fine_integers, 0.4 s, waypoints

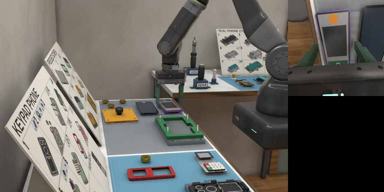R 386 -254 36, 0 0 -100, 100 4 0, 84. Base. Camera 717 1020 424, -17 -95 -27, -99 17 2
38597,-25425,3608,21749,22666,35,8410,0,0,0

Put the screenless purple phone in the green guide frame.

38555,-25345,2528,21751,22666,34,8410,-3,-7,-5
